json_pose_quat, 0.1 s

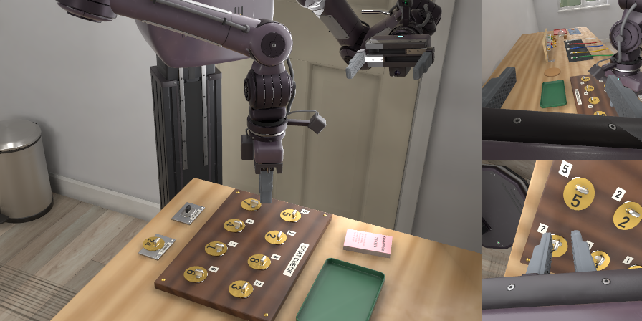R 465 -37 903, 0 0 -100, 94 -35 0, 23. L 477 181 1111, 63 -78 -7, -77 -61 -20, 110. Base. Camera 1295 -441 1518, -79 34 -51, 39 92 1
{"right": {"position": [0.465, -0.037, 0.903], "rotation": [0.000, -0.821, -0.571, -0.002], "gripper": 0.023}, "left": {"position": [0.477, 0.181, 1.111], "rotation": [0.231, 0.626, -0.378, 0.641], "gripper": 0.110}, "base": [0.000, 0.000, 0.000]}

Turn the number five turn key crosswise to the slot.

{"right": {"position": [0.491, -0.013, 0.905], "rotation": [0.001, -0.667, -0.745, 0.000]}, "left": {"position": [0.478, 0.182, 1.111], "rotation": [0.231, 0.626, -0.379, 0.641]}}
